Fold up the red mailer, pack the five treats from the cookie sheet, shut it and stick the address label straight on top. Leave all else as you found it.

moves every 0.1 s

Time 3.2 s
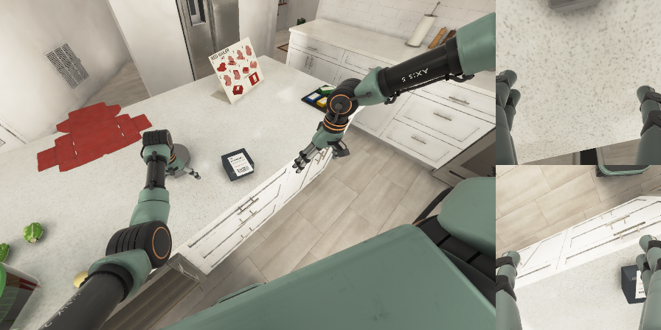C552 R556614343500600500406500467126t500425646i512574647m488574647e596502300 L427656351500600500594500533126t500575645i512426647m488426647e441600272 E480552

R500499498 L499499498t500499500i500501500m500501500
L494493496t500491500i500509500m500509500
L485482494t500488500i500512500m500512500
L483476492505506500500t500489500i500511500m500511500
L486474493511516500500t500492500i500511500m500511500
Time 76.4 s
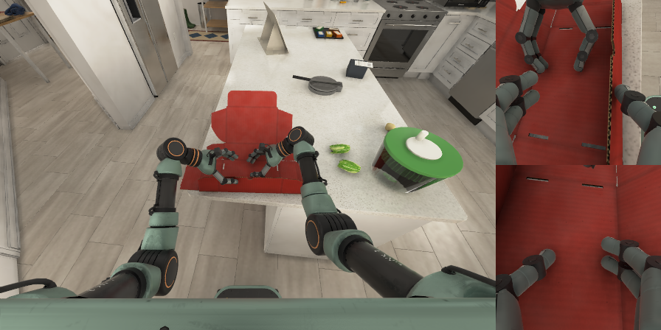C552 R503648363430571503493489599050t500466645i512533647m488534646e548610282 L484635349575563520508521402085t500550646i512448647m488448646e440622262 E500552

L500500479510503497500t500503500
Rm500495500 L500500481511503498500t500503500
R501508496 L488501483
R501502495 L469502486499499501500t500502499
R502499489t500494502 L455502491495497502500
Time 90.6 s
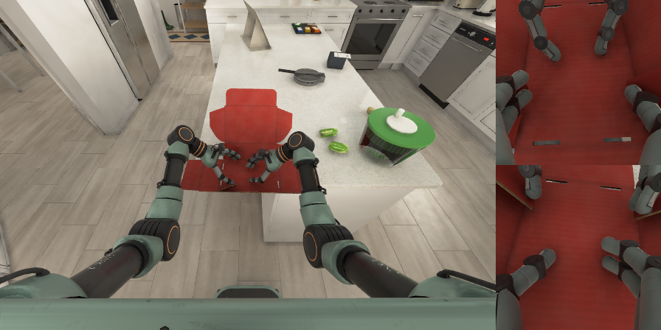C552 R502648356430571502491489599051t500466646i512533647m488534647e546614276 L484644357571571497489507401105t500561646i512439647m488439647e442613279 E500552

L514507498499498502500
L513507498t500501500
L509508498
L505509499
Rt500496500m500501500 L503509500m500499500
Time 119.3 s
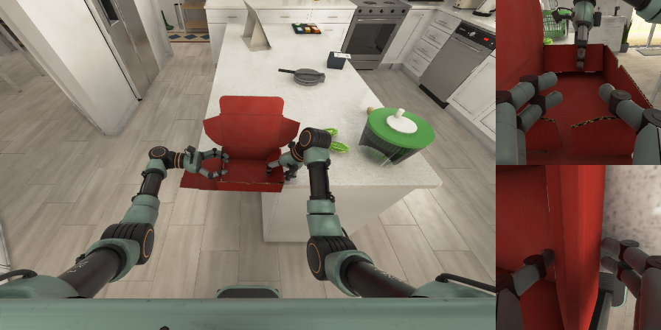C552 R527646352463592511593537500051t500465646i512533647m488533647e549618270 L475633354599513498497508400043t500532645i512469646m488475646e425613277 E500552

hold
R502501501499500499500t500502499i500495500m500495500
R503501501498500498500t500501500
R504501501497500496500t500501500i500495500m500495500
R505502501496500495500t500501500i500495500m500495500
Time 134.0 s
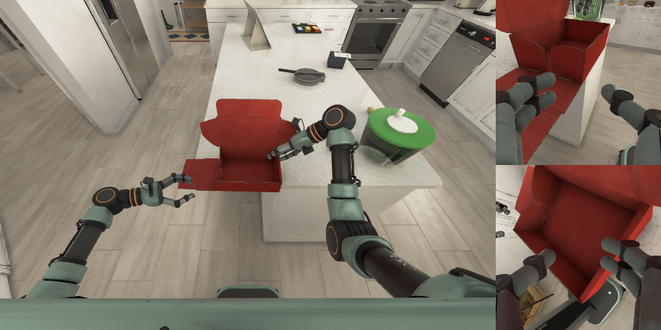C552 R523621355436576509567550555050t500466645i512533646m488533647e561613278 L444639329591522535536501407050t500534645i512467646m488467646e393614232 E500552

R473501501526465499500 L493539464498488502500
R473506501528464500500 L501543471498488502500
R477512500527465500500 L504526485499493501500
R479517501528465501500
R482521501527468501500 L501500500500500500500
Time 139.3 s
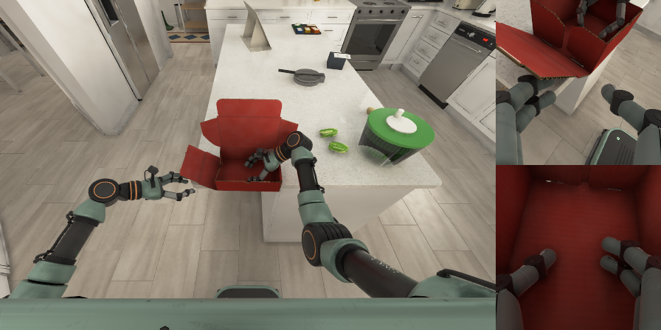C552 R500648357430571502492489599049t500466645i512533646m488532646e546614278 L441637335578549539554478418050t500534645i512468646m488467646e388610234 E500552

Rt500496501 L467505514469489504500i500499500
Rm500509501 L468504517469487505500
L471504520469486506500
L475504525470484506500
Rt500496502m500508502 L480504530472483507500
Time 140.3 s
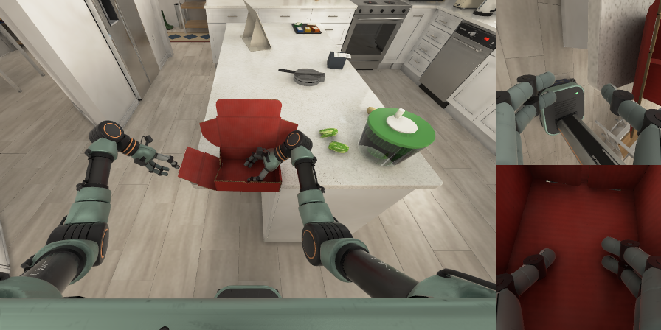C552 R500648357430571502491489599051t500465646i512533646m488535647e546613277 L421641356553584507585447493050t500534645i512467646m488467646e402606274 E500552

L500500500
Rt500497500m500504500 L502500501
Rt500496500 L509501501
Rm500503500 L516501501
R502510498 L516499501500500499500
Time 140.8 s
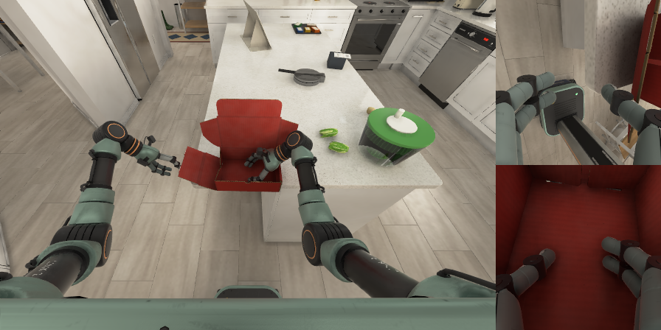C552 R501648357430571502491489599052t500465646i512533646m488535647e546613277 L424642356553584508585447492050t500534645i512467646m488467646e405607274 E500552

Rm500502500 L513495500500500498500
L511495500500500498500
L512497500500500498500
Rt500497501m500501501 L515494500500500497500
L517491501500500496500
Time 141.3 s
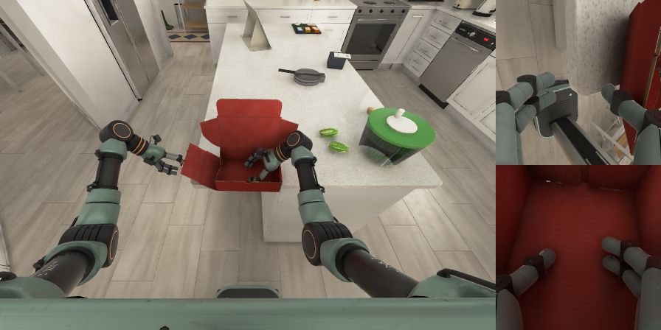C552 R500648357430571501491489599052t500465645i512533646m488535646e546613277 L431639356557582508582444493050t500534645i512467646m488467646e407609275 E500552

Rt500499500m500501500 L518489501500501495500
Rt500504500i500497500m500497500 L519489500500501495500
Rt500508499i500494499m500494499 L521488500500501496500
Rt500509498i500493499m500493499 L522488500500500496500
L523487500500500495500
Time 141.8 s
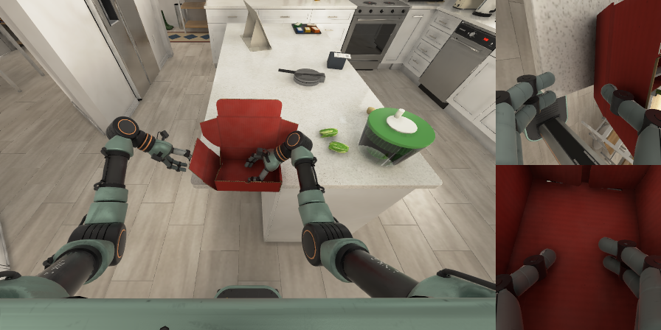C552 R500648357430571502491489599048t500467645i512529646m488536646e546613277 L442633356563577507577437492050t500534645i512467646m488467646e411610276 E500552

Rt500505499i500499500 L523488500499501496500
Rt500499501i500502501m500495501 L522490500
Rt500496502i500503501m500497501 L521493499500500501500
Ri500504501 L521495499501500502500
Rt500495501 L522497499500499503500
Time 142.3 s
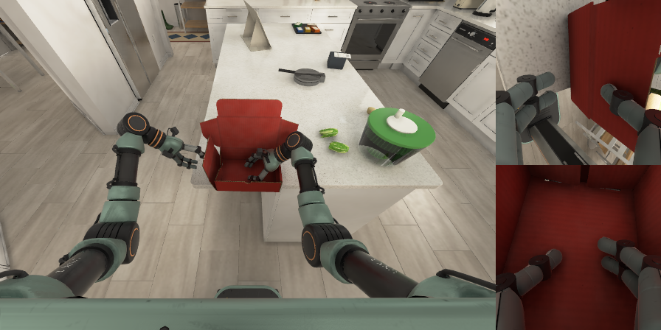C552 R500648357430571503491487599041t500473644i512529646m488534646e546614276 L453629356565576507576435491050t500534645i512467646m488467646e418611277 E500552

Rt500494501m500498500 L525502499500499505500
L529507499500499508500t500501501
Ri500501500 L528512499500499511500
Rm500499501 L524515499500499513500
Rt500494502i500501500 L517518499500499511500
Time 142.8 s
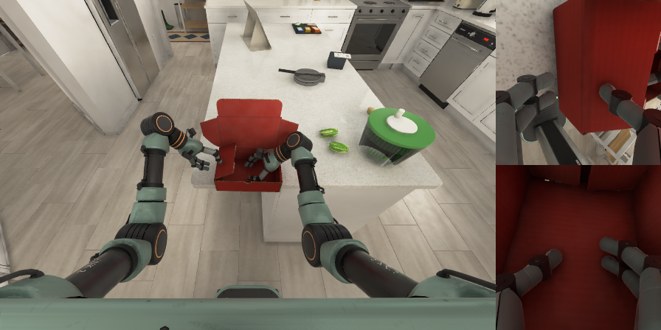C552 R500649357430571503491487599042t500473644i512531647m488534646e546614277 L465633355553585508585448493048t500532645i512467646m488467646e435614277 E500552

L512519500500499507500
Ri500501500 L508520500500499506500t500502500
L506521499500500506500
L504522499500500507500
Rt500493501 L502521499500499509500t500498500
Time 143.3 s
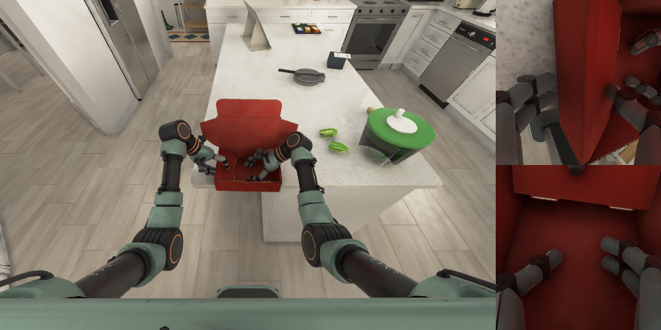C552 R500648357430571503491487599043t500473644i512532647m488534646e546614277 L470642355543590509590458493054t500538646i512467646m488467646e444616275 E500552

L501514500t500496500
hold
Lt500495500
L499502500500500501500
Lt500495499
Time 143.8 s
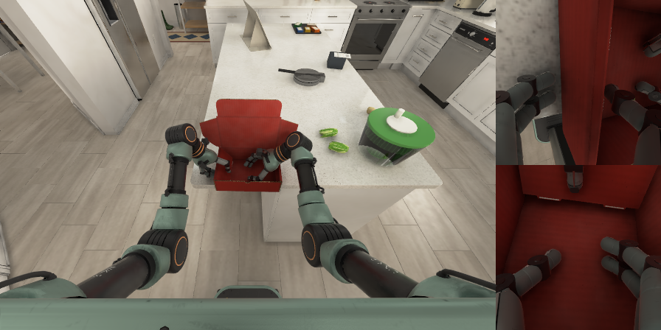C552 R500648357430571503491487599043t500472644i512532647m488534646e546614277 L470646355538592509592462494052t500536646i512467646m488467646e446616274 E500552

Lt500495499
L499501500499500501500t500498499i500504500m500504500
L497501500498500502500t500499500i500505500m500505500
L496502500497500504500t500501500
L496502500497500505500i500505500m500505500
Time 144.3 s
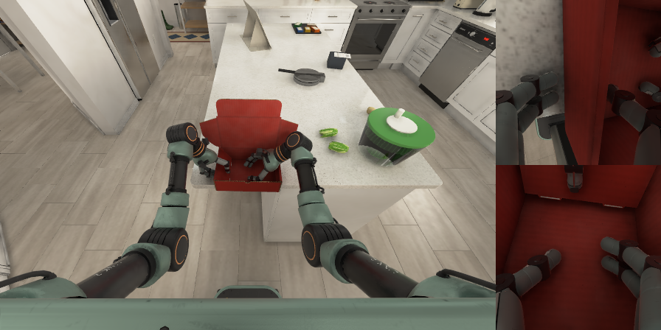C552 R500648357430571503491487599044t500472644i512532647m488534646e546614276 L469646355535593507594465495049t500537646i512471646m488471646e447615275 E500552

L497502500497500505500i500505500m500505500
L497502500497499505500t500499500
L497502500496499505500t500499500i500505500m500504500
L497502500496500505500t500499500i500504500m500504500
L498502500497500505500t500499500i500504500m500504500
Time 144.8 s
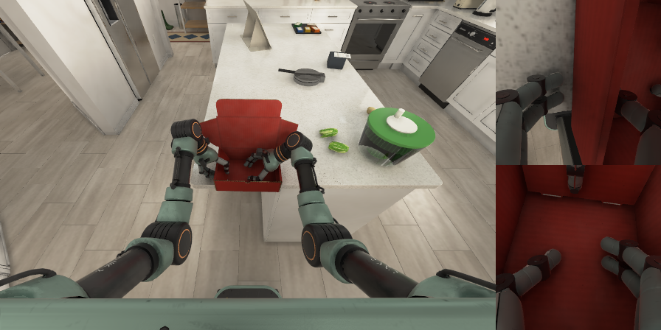C552 R500648357430571503491487599044t500472644i512532647m488534646e546614276 L467647355527596501596473498045t500539646i512477646m488477646e449613278 E500552

L498502500t500499500i500504500m500504500
Lt500499500i500504500m500504500
Lt500499500i500504500m500504500
Lt500499500i500504500m500504500
Li500504500m500504500
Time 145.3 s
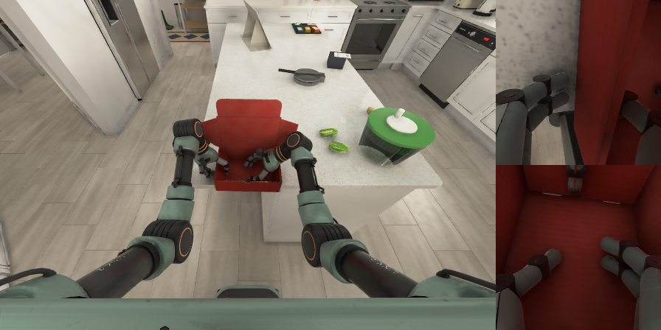C552 R500648357430571503491487599044t500472644i512532647m488534646e546614276 L466648355524597500597476498040t500540646i512482646m488483646e449612278 E500552

Lt500499500i500504500m500504500
L500499500i500504500m500504500
L500498500t500499500i500504500m500504500
L500497500t500499500i500504500m500504500
L500497500t500499500i500505500m500504500
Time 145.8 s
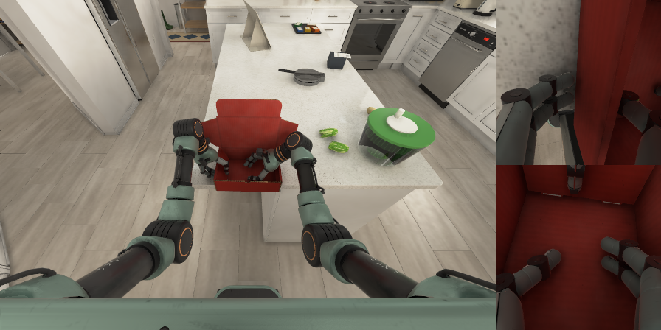C552 R500648357430571503491487599044t500472644i512532647m488534646e546614276 L466647355524597500597476498036t500541646i512488646m488488646e449612278 E500552

L500497500500500498500t500499500i500505500m500505500
L499497500500500495500t500500499i500505500m500505500
L498498500500500494500i500505500m500505500
L498499500499500494500t500494499i500503498m500503498
L499499500499500493500t500480497i500510494m500510494
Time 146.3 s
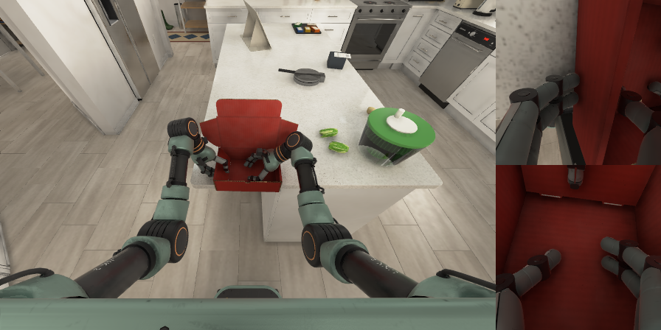C552 R500648357430571503491487599044t500472644i512532647m488534646e546614276 L466646355532595499595468498033t500543645i512494647m488494647e446613279 E500552

L499498500500500493500t500468493i500517490m500517490
L499498500500500494500t500469492i500518490m500519490
L499497500500500494500t500474492i500521490m500521490
L499497500500500493500m500521490
L498496500500500493500
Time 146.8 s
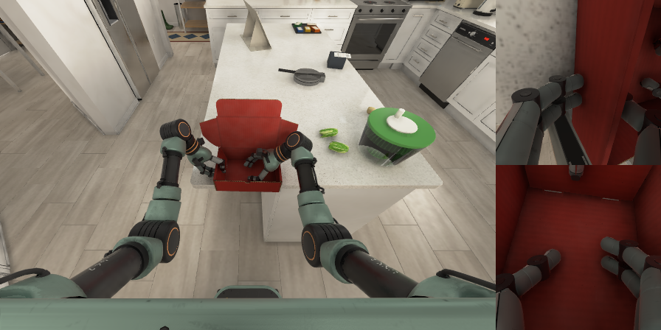C552 R500648357430571503491487599044t500472644i512532647m488533646e546614276 L465646355542591499591458498018t500533645i512498645m488498645e440613278 E500552

L499496500501500493500t500473491
L500496500501500494500
L501497500500500501500
L503499500500500508500
L504500500501500512500
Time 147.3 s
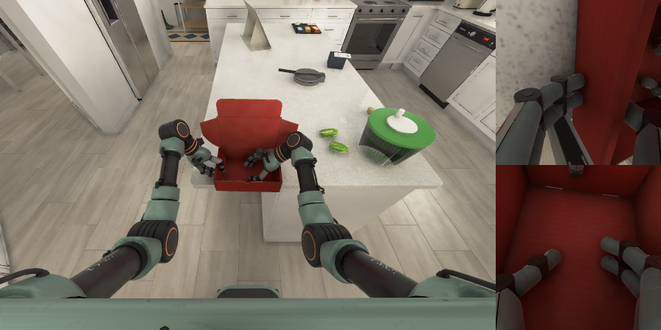C552 R500648357430571503491487599044t500472644i512532647m488533646e546614276 L466646355541591499591459498015t500530644i512499645m488499645e441613278 E500552

L504502500500500513500
L504503500500500508500
L502504499500500503500
Lt500479493i500521488m500521488
hold
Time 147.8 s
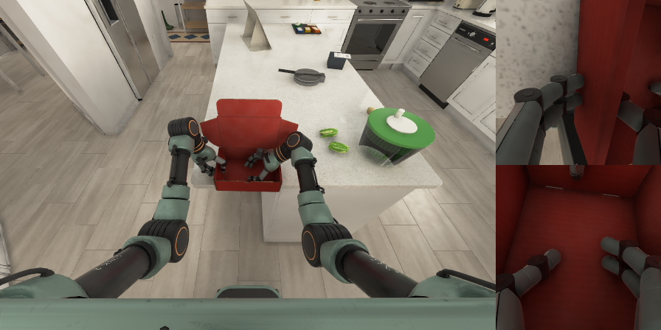C552 R500648357430571503491487599044t500472644i512532647m488534646e546614277 L466646355529596500596471498013t500529644i512498645m488498645e447613279 E500552

L502504500
L503504500499500503500
L504503499499500505500
L503503499499500502500
L502503499499500497500
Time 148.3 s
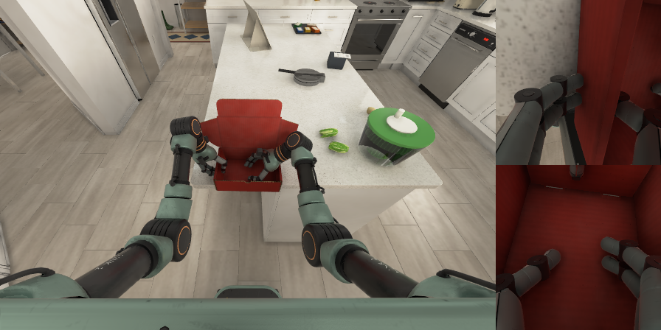C552 R500648357430571503491487599044t500472644i512532647m488534646e546614277 L466646355527596500596473498013t500529643i512498646m488498646e448612280 E500552

L502502499500500495500
L501502499500500494500
L501501500499500494500
L501500500499500494500
L501499499500500493500
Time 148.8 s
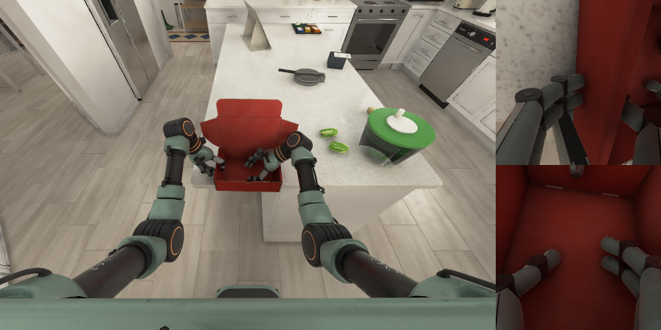C552 R500648357430571503491487599044t500471644i512532647m488534646e546614276 L466646355537593499593463498013t500529644i512499645m488499645e444613279 E500552

L501499499500500493500
L501498500500500493500
L500497500500500493500
L500497500500500492500
L500496500500500493500
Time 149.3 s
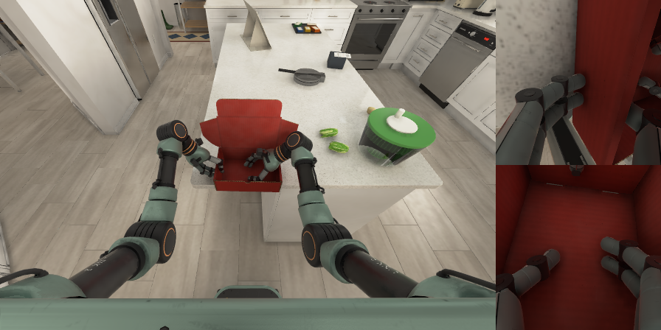C552 R500648357430571503491487599045t500471644i512532647m488533646e546614276 L465646355546589499589454498013t500529644i512499645m488499645e439614278 E500552

L502498500500500501500
L504499500500500508500
L505501499500500512500
L505502499500500512500
L504503500500500507500
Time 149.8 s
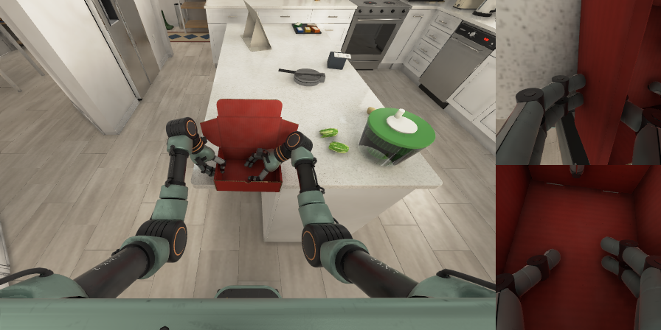C552 R501648357430571503491487599044t500471644i512532647m488534646e546614277 L466646355530595500595470498010t500527643i512500645m488500645e446613279 E500552

hold
hold
L504503499499500503500
L505503499499500506500
L504503499500500502500
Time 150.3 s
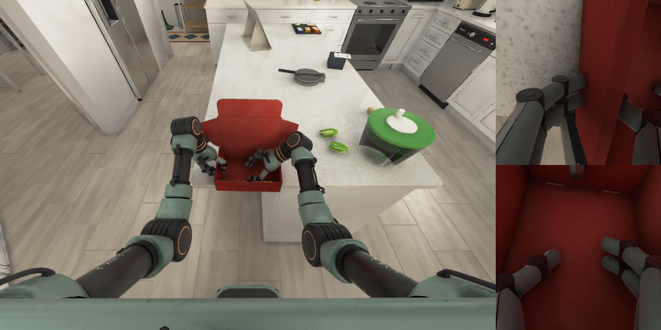C552 R501648357430571503491487599044t500472644i512532647m488534646e546614277 L466646355525597500597475498009t500526643i512500645m488500645e449612279 E500552

L503502499500500497500
L502502499499500494500
L502501499499500493500
L502500499499500493500
L502499499499500493500
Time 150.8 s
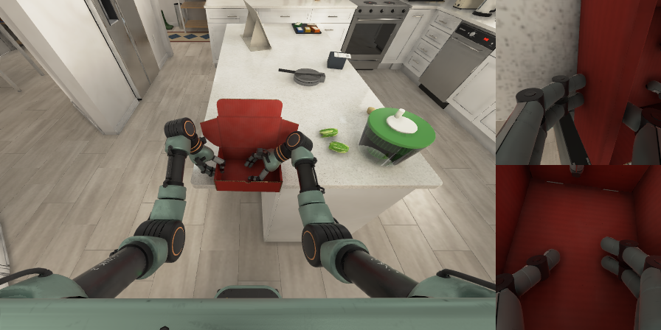C552 R501648357430571503491487599045t500471644i512532647m488533646e546614276 L466646355535594499594465498007t500525643i512501645m488500645e445613279 E500552

L502499499500500493500
L501498499500500493500t500484495i500519488m500520488
L501497499500500493500t500481494i500523487m500524487
L501497500500500493500
L500496500500500492500
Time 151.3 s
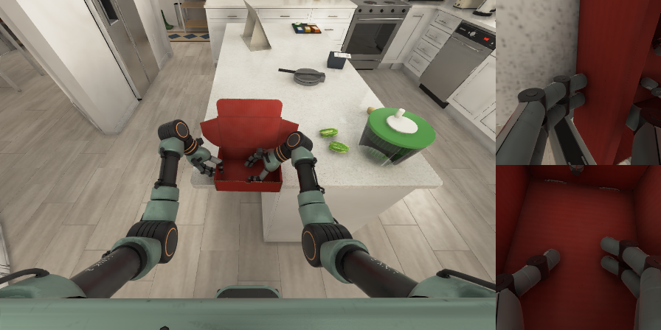C552 R501648357430571503491487599045t500471644i512532647m488533646e546614276 L465646355544590499590456498008t500526644i512501646m488501646e440613278 E500552

L501496500500500493500t500478492i500523486m500523486
L502498500500500500500
L504499499500500507500
L505501499501500510500
L506503500500500511500
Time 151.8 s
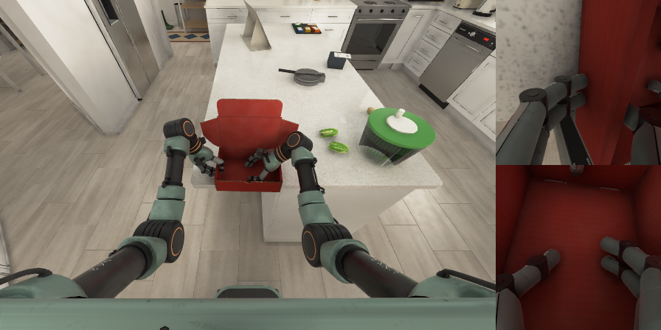C552 R501648357430571503491487599045t500471644i512532647m488534646e546614276 L465646355533594500594467498005t500525644i512502645m488502645e444613279 E500552

L505503499500500507500
hold
L504504499499500499500
hold
hold
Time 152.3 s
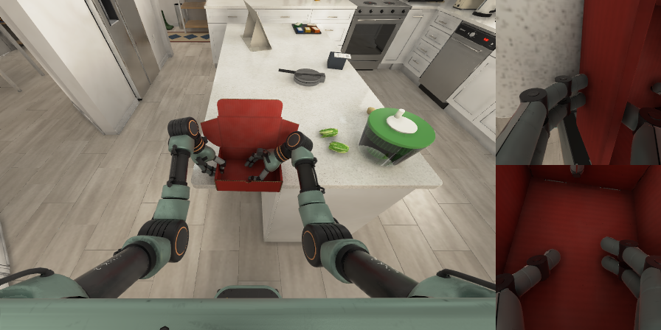C552 R501648357430572503491487599044t500471644i512532647m488534646e546614277 L466646355529596500596471498005t500524644i512503645m488502645e447613279 E500552

R501497497 L505503499499500498500
R503483497 L505504499499500496500t500481493i500521487
R509465498 L503504499499500496500i500520488m500520488
R518453497i500501500 L501503497500500496500
R526452495499504499500 L500503497500500497500i500517489m500518489
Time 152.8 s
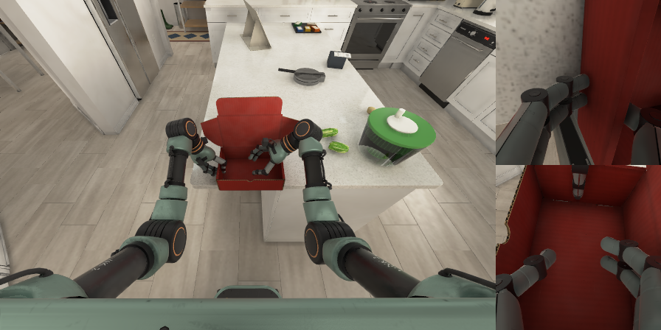C552 R506633355431572503492489599049t500467645i512532647m488533647e548613277 L467646355535594500594465498005t500526644i512504645m488504645e445613278 E500552

R532457492497510497500
R538463489495521494500
R542469486493533492500
R544478482493538492500 Lt500480493m500517489
R546484480495540494500
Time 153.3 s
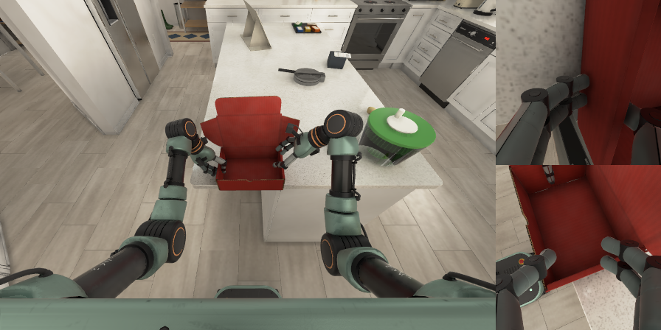C552 R528617349448581527543497590049t500467645i512533647m488533647e558617271 L467646355536593500593464498005t500526644i512504645m488504645e445613278 E500552

R548490478497542496500
R548495476499541498500 L499502497
R547500475501541501500
R547504473503542503500
R545506472506540504500
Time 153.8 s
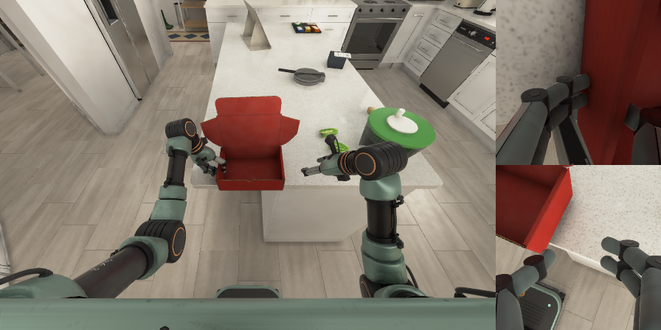C552 R555616337482580557594497534049t500467645i512533647m488533647e577623249 L467646355536593500593464498005t500526644i512504645m488504645e444613278 E500552

R540507474507536505500
R525505483505523504500
R507501494502508501500
hold
hold
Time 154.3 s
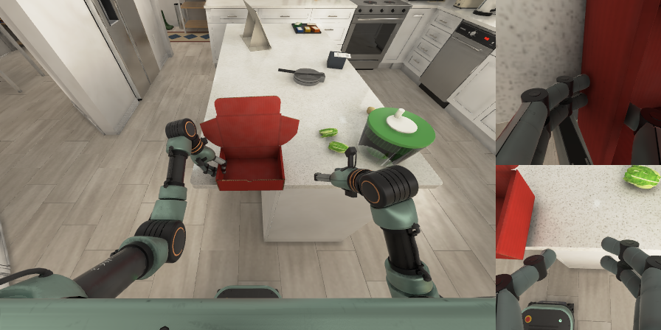C552 R564618331496576565600500507049t500467645i512533647m488533647e588621234 L467647355536593499593464498005t500526644i512504644m488504645e444613278 E500552

R499500500500500500500
R500499499
R500497499 L499499499i500516491
R500490499e499491500 L498493499e499491501
R499483499e499483499 L498484499e499482501
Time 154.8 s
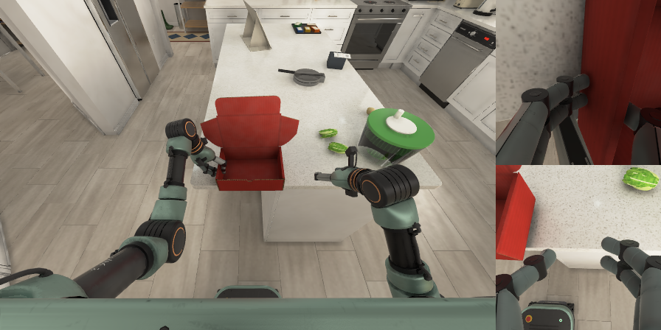C552 R564617331496576565600500507049t500467645i512533647m488533647e588623234 L467647354535594499593465498005t500526644i512504645m488504645e444614278 E500552

R499478498e499479499 L499478499e499477501
R500481497e498481499 L499480498e499480501
R500487498e498487500 L500486498e499486501
hold
R500499500 L500499500500500499500
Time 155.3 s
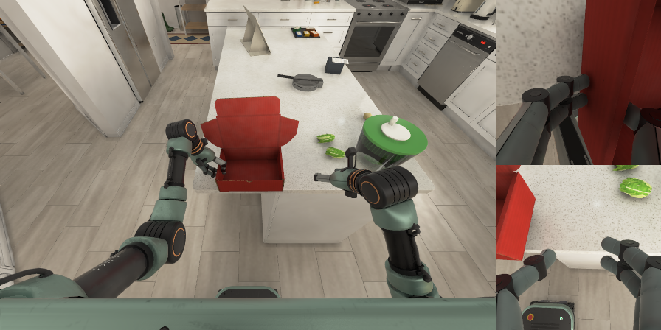C552 R564618331496576565600500507049t500467645i512533647m488533647e588621234 L467647355535594499593465498005t500526644i512504645m488504645e444613278 E500552

L499499500
hold
hold
B500499498
Li500516489m500516490 B499493491
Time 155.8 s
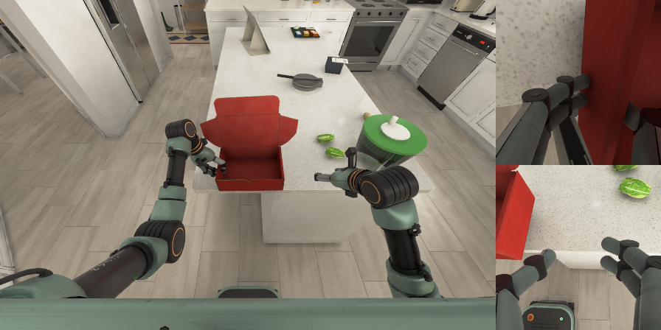C552 R564618331496576565600500507049t500467645i512533647m488533647e589621234 L467647355536593499593464498005t500526644i512504645m488504645e444613278 E500552

B499485480
B498475468
B496467457
B495460447
B494454438
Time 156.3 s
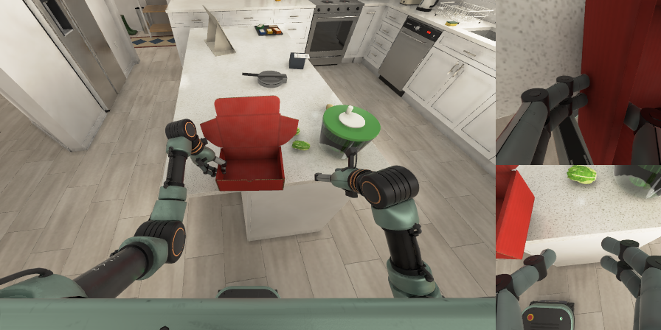C552 R564618331496576565600500507049t500467645i512533647m488533647e586621235 L467647354536593499593464498005t500526644i512504645m488504645e440613276 E500552

B493449431
B492445426
B492443423
B491442422
B491443423
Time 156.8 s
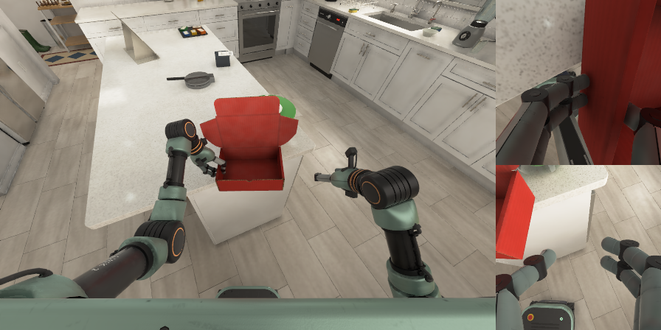C552 R564618331495576565600500507049t500467645i512533647m488533647e585621236 L467647354536593499593464498005t500526644i512504645m488504645e439613276 E500552

B492444425
B493449431
B494455439
B495460445
B496467455
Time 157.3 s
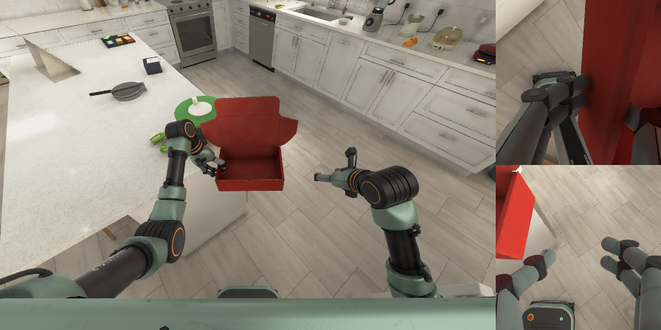C552 R563618331495576565600500507049t500467645i512533647m488533647e585621235 L466647355535594499593465498005t500526644i512504645m488504645e440613277 E500552

B497474465
B498484479
B500493490
B502498498
B507498500
